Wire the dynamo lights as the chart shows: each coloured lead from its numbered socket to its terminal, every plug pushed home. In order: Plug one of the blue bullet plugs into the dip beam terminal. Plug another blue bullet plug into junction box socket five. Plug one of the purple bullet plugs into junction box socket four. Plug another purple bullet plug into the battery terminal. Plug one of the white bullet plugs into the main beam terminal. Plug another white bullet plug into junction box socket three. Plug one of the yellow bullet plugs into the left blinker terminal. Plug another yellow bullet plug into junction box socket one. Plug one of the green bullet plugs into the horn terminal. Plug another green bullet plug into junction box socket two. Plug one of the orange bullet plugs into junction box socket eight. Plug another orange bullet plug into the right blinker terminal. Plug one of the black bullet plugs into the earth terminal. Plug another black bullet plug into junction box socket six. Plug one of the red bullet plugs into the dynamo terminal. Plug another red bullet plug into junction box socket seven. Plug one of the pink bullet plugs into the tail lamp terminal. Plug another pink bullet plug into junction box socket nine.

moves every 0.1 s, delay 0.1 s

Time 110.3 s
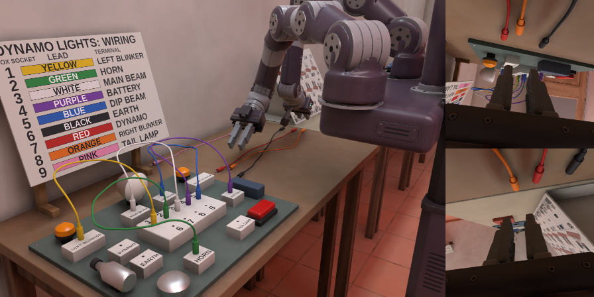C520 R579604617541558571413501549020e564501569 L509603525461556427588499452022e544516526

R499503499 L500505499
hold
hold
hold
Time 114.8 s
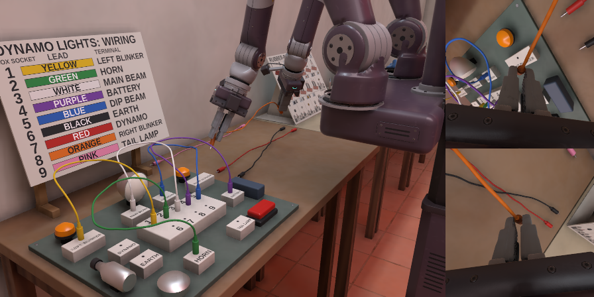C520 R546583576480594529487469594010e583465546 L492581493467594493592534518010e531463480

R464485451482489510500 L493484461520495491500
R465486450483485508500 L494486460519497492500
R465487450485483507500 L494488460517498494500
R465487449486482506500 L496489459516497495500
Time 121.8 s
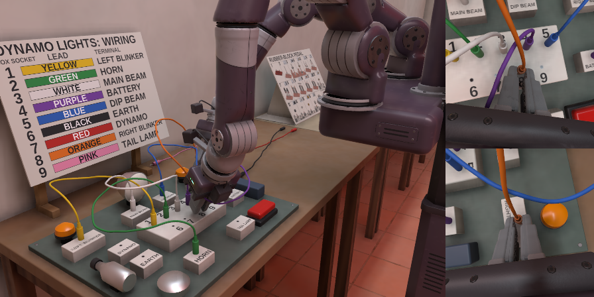C520 R485605491466582454419500559010e548502521 L485602438469583547583500556010e513486416

R502497500499500500512 L502497500501500501512
L502498500500500500500
R505493505 L504492497
R508482511 L507481491
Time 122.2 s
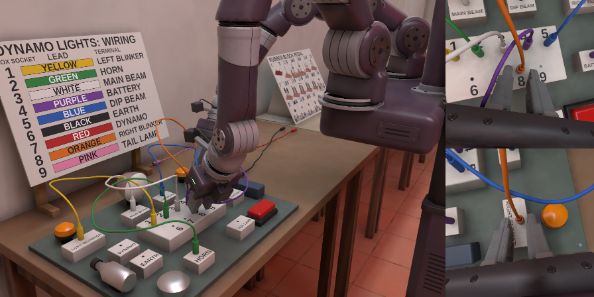C520 R485604491466582453419500559022e548501521 L486601437468582547583500556022e514484416

R513469517 L512469485
R518459521 L515459480
R519454523 L515454480
R518455523 L513454484500502500500
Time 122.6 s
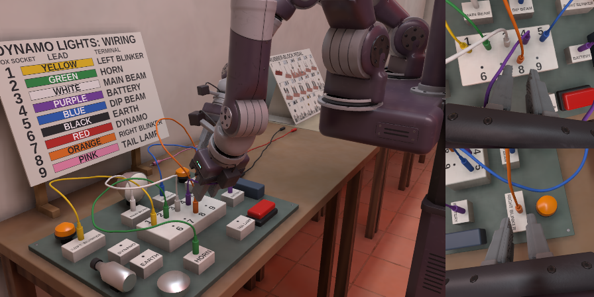C520 R492587500465581453420500559022e555485527 L491584429468582547583501556022e525470414

R519460529501502498500 L507459495499506500500
R522468536501505497500 L500466509498510501500
R525480542502507497500 L491477526496514502500
R526491547504508497510 L485487539494516503509
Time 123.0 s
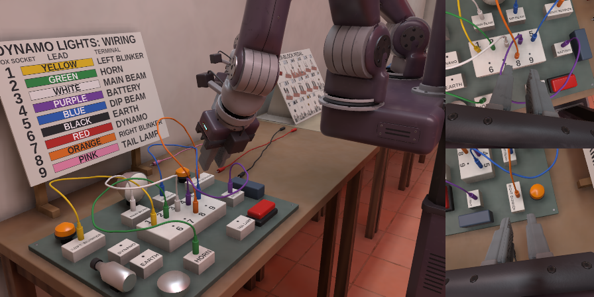C520 R501573515464583457424501565022e565471534 L491569432473584547590504544022e530459423

R525498550507509498500 L484494545492517504500
R526501551509509499500 L485498546490517506500
R527503551513508500500 L488500546488515508500
R527503552516506501500 L492501544486513509500
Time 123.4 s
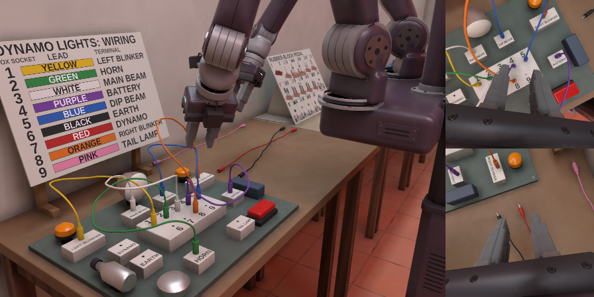C520 R510572534460587470432494573032e573465541 L485569450477588541596514522031e528456438

R528504553519505501500 L495502543484513510500
R528505553521504500500 L498503542482513510500
R529506553522503497500 L501504541481513509500
R529506554522502495500 L504505540481513509500
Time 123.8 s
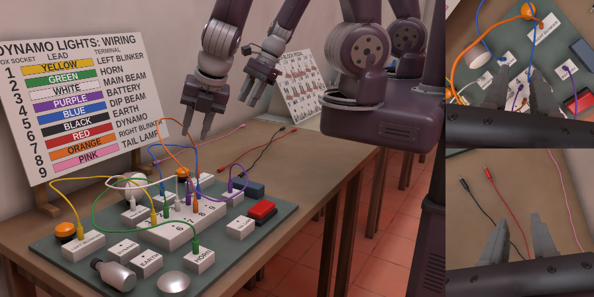C520 R523574559459591501437471572032e581464544 L483571471470593520595531494031e532456455

R529507553523502493500 L507506539480513508500
R530508553524501490500 L511508538479513507500
R530510552523500487500 L513510536477512506500
R529512551523499484500 L515511534476510506500e501515552
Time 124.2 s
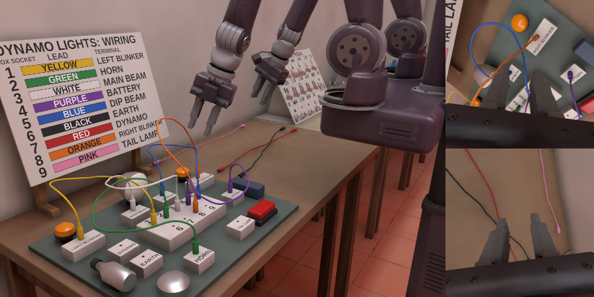C520 R535578582471591531432458560032e580464549 L487575487462592496587534466031e532459474

R529513549522498482500 L517513531475508506500
R529513546521497480500 L520514528474506505500
R527514541520497478500 L521515525474503504500
R525515538519497476500 L521517521475500504500
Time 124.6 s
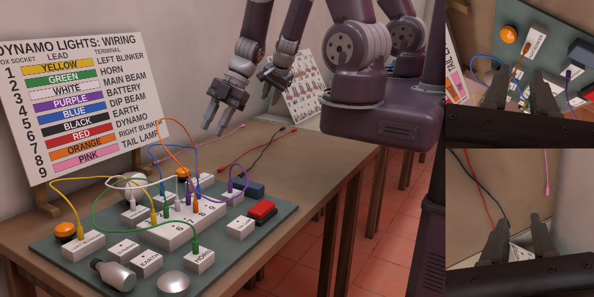C520 R546584602495583556418465544032e571472556 L495581500454581465581523447031e536470499

R523516534517497475500 L522519518477495503500
R522517531515497474500 L523521516479491502500
R521523529513499476500 L525526515482490499500
R520529528511501478500 L527533514485491497500
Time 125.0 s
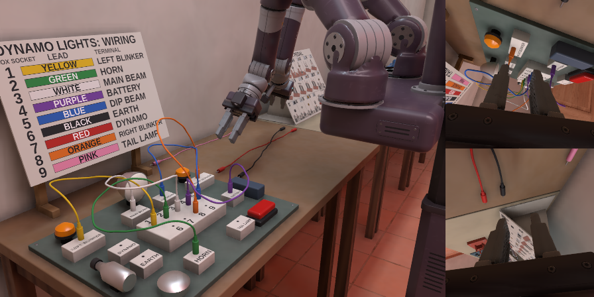C520 R554591615517569571408486536032e562488563 L503589508456566439586510449031e540492518

R516530522508502485500 L524533511489495498500
R511526514504503493500 L517529508494500499500
R507516507502502497500 L509519503498502499500
R503506501
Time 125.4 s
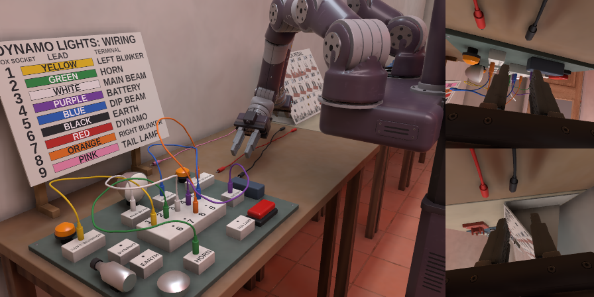C520 R561604624532558575408500539032e559504568 L513603513462556427588499453031e545510524

hold
L499499499
hold
hold
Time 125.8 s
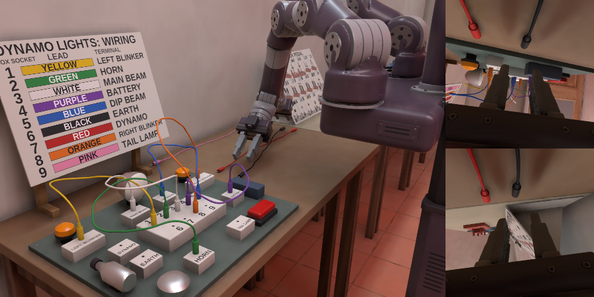C520 R561604624532557576408500538032e559505568 L513603513461557427588500453031e544510524

hold
L500499498
hold
hold
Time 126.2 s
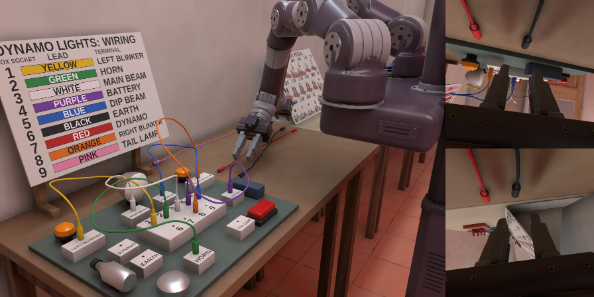C520 R561604624532557576408500538032e559505568 L513603512461557428588500453031e544509524

hold
R500502499500502500500 L500503499
R499506499500505500500 L501507498
R499510500500511500500 L501511498
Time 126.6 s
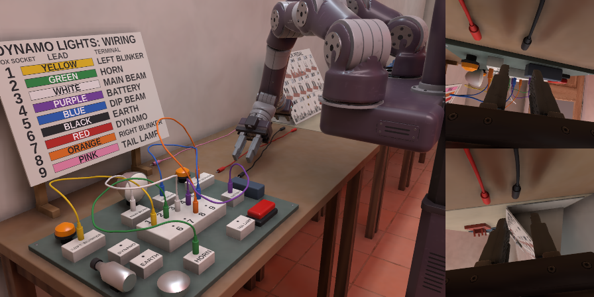C520 R561606624536557574410500544032e558506568 L513606512461557427588500453031e544511524

R500514499500516500500 L501514498
R500516498500513501500 L501516499
R500515498500508501500 L501515499501501500500
R501511499 L501512499
